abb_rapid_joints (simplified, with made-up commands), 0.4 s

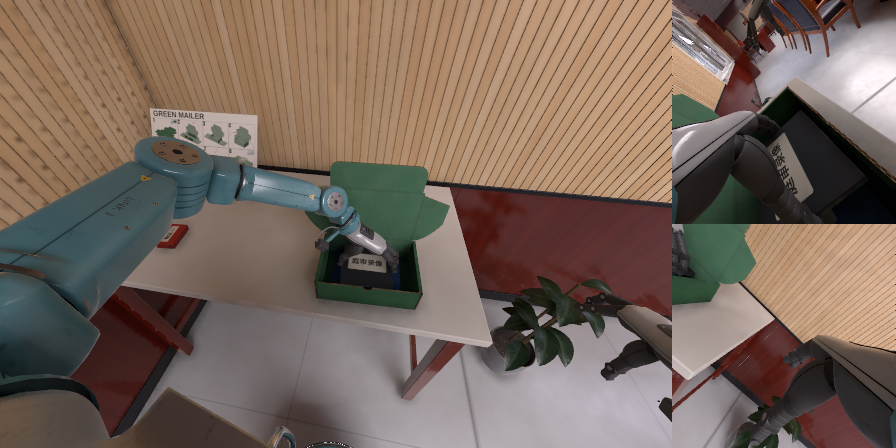R joints 101 82 -122 121 23 -28 67, 481 -341 911, 25 6 -97, 94 22 25, 96, tips 15 -10 124, 21 102 125, 4 104 125. L joints 92 29 -116 76 -55 32 129, 537 95 837, -1 0 -100, -24 97 0, 96, tips 17 25 117, 22 -115 118, 5 -115 123. Torso joints 303. Base. Head 22 44. Camera 146 30 1363, 67 27 -69, 37 -93 0
T_ROB_R: MoveAbsJ [101.4,82.4,-121.6,121.0,23.1,-28.2,67.3], v10, fine, tool0;
T_ROB_R: g_MoveTo 96.0;
T_ROB_R: Set_thumb [15.3,-9.6,123.6];
T_ROB_R: Set_index [20.7,102.1,125.4];
T_ROB_R: Set_middle [4.1,104.1,124.9];
T_ROB_L: MoveAbsJ [92.1,28.6,-115.8,75.9,-54.8,32.1,128.5], v10, fine, tool0;
T_ROB_L: g_MoveTo 96.0;
T_ROB_L: Set_thumb [16.7,24.6,116.6];
T_ROB_L: Set_index [21.6,-115.0,118.4];
T_ROB_L: Set_middle [4.8,-114.8,123.2];
Set_torso [303.3];
Set_base [0.0,0.0,0.0];
Set_head [21.6,43.9];

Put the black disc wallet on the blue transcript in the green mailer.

T_ROB_R: Set_thumb [15.3,-9.9,124.5];
T_ROB_R: Set_index [20.7,103.7,124.8];
T_ROB_R: Set_middle [4.1,104.4,125.7];
T_ROB_L: MoveAbsJ [87.4,27.1,-114.7,71.7,-54.4,31.1,124.8], v80, fine, tool0;
T_ROB_L: Set_thumb [13.6,17.5,118.7];
T_ROB_L: Set_index [20.8,-98.2,123.4];
T_ROB_L: Set_middle [4.9,-95.3,126.2];
Set_base [0.0,0.1,0.0];
Set_head [21.5,43.9];
